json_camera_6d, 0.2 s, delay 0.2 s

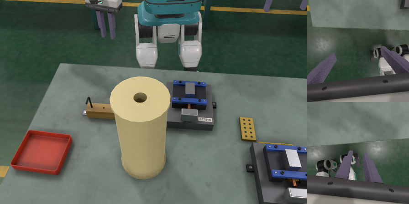R -182 -275 1052, 0 65 76, -95 -24 20, 30. L 484 -350 950, 0 65 76, -100 7 -6, 128. Base. Camera 790, 0 -65 -76
{"right": {"position": [-0.182, -0.275, 1.052], "rotation": [-0.318, 0.721, -0.616, -0.948, -0.244, 0.204], "gripper": 0.030}, "left": {"position": [0.484, -0.350, 0.950], "rotation": [0.089, 0.758, -0.646, -0.996, 0.067, -0.058], "gripper": 0.128}, "base": [0.000, 0.000, 0.000]}

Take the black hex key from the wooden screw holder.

{"right": {"position": [-0.182, -0.274, 1.051], "rotation": [-0.318, 0.721, -0.615, -0.948, -0.245, 0.203], "gripper": 0.030}, "left": {"position": [0.484, -0.349, 0.949], "rotation": [0.089, 0.759, -0.646, -0.996, 0.067, -0.058], "gripper": 0.128}, "base": [0.066, 0.003, 0.093]}
